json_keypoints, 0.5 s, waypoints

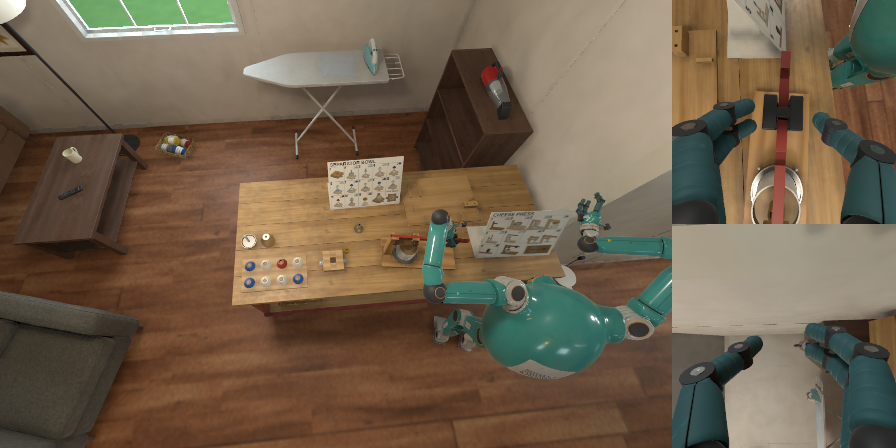R 532 -82 1269, 99 -15 1, 0 -2 -100, 43, tips 0 -31 146, 12 29 147, -12 29 147. L 253 455 1126, 12 -54 -84, -97 -23 1, 57, tips 0 38 146, 12 -37 147, -12 -36 146. Base. Camera -381 872 2351, 41 10 -91, 26 -96 1
{"right": {"points": [413.4, -64.1, 1268.2, 532.0, -81.0, 1300.3, 532.2, -82.2, 1237.6], "thumb": [0.0, -30.5, 145.6], "index": [11.5, 29.4, 146.7], "middle": [-11.5, 29.4, 146.6]}, "left": {"points": [238.7, 519.1, 1226.0, 215.0, 445.9, 1126.1, 290.3, 463.7, 1125.2], "thumb": [0.0, 38.1, 145.6], "index": [11.5, -36.8, 146.6], "middle": [-11.5, -36.1, 146.5]}, "base": [0.0, 0.0, 0.000]}

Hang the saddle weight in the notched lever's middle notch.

{"right": {"points": [413.3, -64.1, 1268.4, 531.9, -81.1, 1300.6, 532.1, -82.2, 1237.7], "thumb": [0.0, -30.7, 145.7], "middle": [-11.5, 29.1, 146.6]}, "left": {"points": [233.9, 542.0, 1301.0, 209.7, 468.6, 1201.2, 286.0, 486.6, 1200.2], "thumb": [0.0, 38.9, 145.6], "index": [11.5, -37.6, 146.6], "middle": [-11.5, -37.1, 146.5]}}
